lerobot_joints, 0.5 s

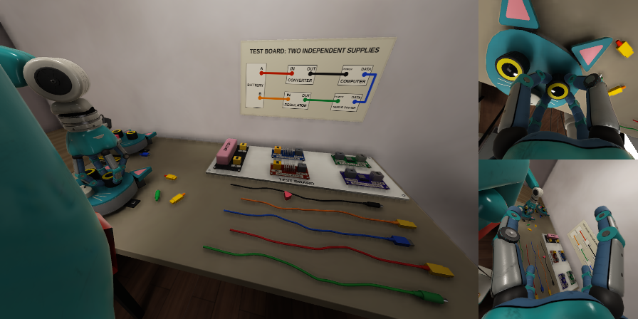R joints 36 57 -3 139 117 -53 83, 288 -111 453, 1 98 -18, 99 -4 -11, 126, tips 0 -73 123, 72 0 123, 0 72 123, -72 0 123. L joints -58 70 25 132 67 -72 -147, 134 512 68, 0 0 -100, 95 30 -1, 30, tips 0 21 123, 22 0 123, 0 -23 123, -22 0 123. Torso joints 543. Base. Head 46 31. Camera 138 65 309, 60 61 -52, 72 -70 0
{"right_j1.pos": 36.5, "right_j2.pos": 56.6, "right_j3.pos": -3.4, "right_j4.pos": 138.9, "right_j5.pos": 117.2, "right_j6.pos": -52.7, "right_j7.pos": 82.5, "right_grip.pos": 100, "right_thumb_x.pos": 0.0, "right_thumb_y.pos": -72.6, "right_thumb_z.pos": 123.2, "right_index_x.pos": 72.4, "right_index_y.pos": 0.0, "right_index_z.pos": 123.3, "right_middle_x.pos": 0.0, "right_middle_y.pos": 72.4, "right_middle_z.pos": 123.3, "right_ring_x.pos": -72.4, "right_ring_y.pos": 0.0, "right_ring_z.pos": 123.3, "left_j1.pos": -57.7, "left_j2.pos": 70.1, "left_j3.pos": 25.3, "left_j4.pos": 131.6, "left_j5.pos": 67.1, "left_j6.pos": -71.8, "left_j7.pos": -146.9, "left_grip.pos": 24, "left_thumb_x.pos": 0.0, "left_thumb_y.pos": 21.2, "left_thumb_z.pos": 123.1, "left_index_x.pos": 22.2, "left_index_y.pos": 0.0, "left_index_z.pos": 122.7, "left_middle_x.pos": 0.0, "left_middle_y.pos": -22.5, "left_middle_z.pos": 123.0, "left_ring_x.pos": -21.7, "left_ring_y.pos": 0.0, "left_ring_z.pos": 122.8, "t1.pos": 542.5, "forward.pos": 0.0, "left.pos": 0.0, "turn_left.pos": 0.0, "pan.pos": 45.8, "tilt.pos": 31.3}

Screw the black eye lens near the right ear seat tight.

{"right_j1.pos": 36.5, "right_j2.pos": 56.6, "right_j3.pos": -3.3, "right_j4.pos": 138.9, "right_j5.pos": 117.3, "right_j6.pos": -52.7, "right_j7.pos": 82.5, "right_grip.pos": 100, "right_thumb_x.pos": 0.0, "right_thumb_y.pos": -72.5, "right_thumb_z.pos": 123.2, "right_index_x.pos": 72.3, "right_index_y.pos": 0.0, "right_index_z.pos": 123.3, "right_middle_x.pos": 0.0, "right_middle_y.pos": 72.3, "right_middle_z.pos": 123.3, "right_ring_x.pos": -72.3, "right_ring_y.pos": 0.0, "right_ring_z.pos": 123.3, "left_j1.pos": -58.9, "left_j2.pos": 71.7, "left_j3.pos": 25.3, "left_j4.pos": 131.5, "left_j5.pos": 67.6, "left_j6.pos": -70.0, "left_j7.pos": -159.2, "left_grip.pos": 12, "left_thumb_x.pos": 0.0, "left_thumb_y.pos": 7.7, "left_thumb_z.pos": 116.7, "left_index_x.pos": 2.9, "left_index_y.pos": 0.0, "left_index_z.pos": 113.4, "left_middle_x.pos": 0.0, "left_middle_y.pos": -2.2, "left_middle_z.pos": 113.3, "left_ring_x.pos": -2.5, "left_ring_y.pos": 0.0, "left_ring_z.pos": 113.4, "t1.pos": 542.4, "forward.pos": 0.0, "left.pos": 0.0, "turn_left.pos": 0.0, "pan.pos": 45.9, "tilt.pos": 31.3}
